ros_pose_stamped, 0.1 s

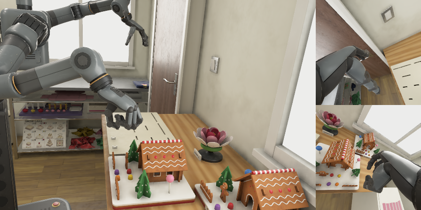R 271 -677 225, 0 0 -100, 78 -62 0, 8, tips 17 29 107, 25 63 109, 6 44 75, -13 40 66. L 606 36 428, 0 0 -100, -100 0 0, 96, tips 17 13 122, 29 -106 123, 6 -107 125, -18 -107 121. Base. Camera 28 -1312 513, 46 84 -29, 88 -46 8
right_pose: {position: {x: 0.2705, y: -0.6767, z: 0.2245}, orientation: {x: -0.901, y: -0.434, z: 0.000, w: 0.001}}
right_gripper: {position: 0.0079}
right_thumb: {thumb_x: 0.0170, thumb_y: 0.0289, thumb_z: 0.1075}
right_index: {index_x: 0.0254, index_y: 0.0631, index_z: 0.1086}
right_middle: {middle_x: 0.0056, middle_y: 0.0436, middle_z: 0.0749}
right_ring: {ring_x: -0.0131, ring_y: 0.0401, ring_z: 0.0661}
left_pose: {position: {x: 0.6057, y: 0.0357, z: 0.4285}, orientation: {x: 0.707, y: -0.707, z: 0.000, w: 0.000}}
left_gripper: {position: 0.0960}
left_thumb: {thumb_x: 0.0169, thumb_y: 0.0126, thumb_z: 0.1220}
left_index: {index_x: 0.0291, index_y: -0.1060, index_z: 0.1235}
left_middle: {middle_x: 0.0056, middle_y: -0.1069, middle_z: 0.1246}
left_ring: {ring_x: -0.0180, ring_y: -0.1070, ring_z: 0.1210}
base: {forward: 0.0000, left: 0.0000, turn_left: 0.000}

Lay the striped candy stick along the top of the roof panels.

finished: true
